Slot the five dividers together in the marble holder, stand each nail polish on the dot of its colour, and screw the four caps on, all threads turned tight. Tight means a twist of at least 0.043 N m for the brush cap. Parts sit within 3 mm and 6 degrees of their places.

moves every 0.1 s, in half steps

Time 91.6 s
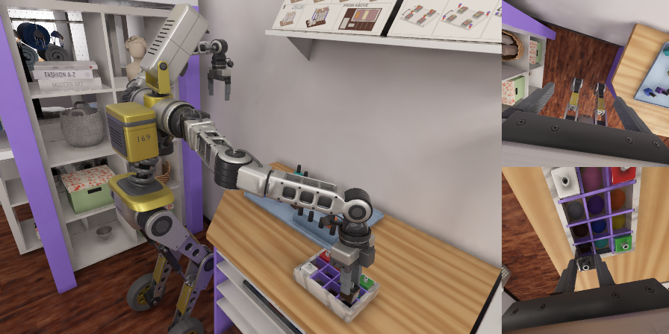C525 R566635378510599488576500565032e492574409 L466573593500600500569500428110e399531616

hold
R500502500
R500508500
R500518500
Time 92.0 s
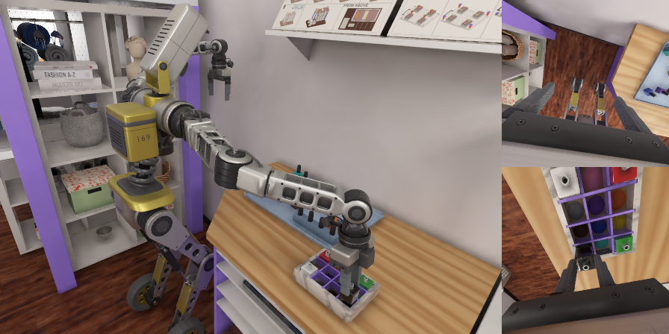C525 R566636378510599488576500565032e492574409 L466573593500600500569500428110e399531616

R498528501
R500532500
R500528500
R500522500
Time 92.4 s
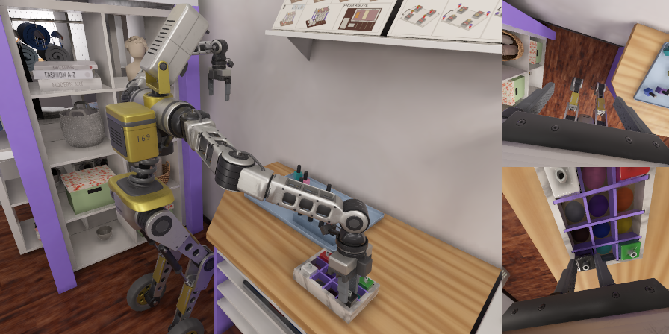C525 R565643378510599488576500565032e493576409 L466573593500600500569500428110e399531616

R500512500
hold
hold
R500500500500500500510
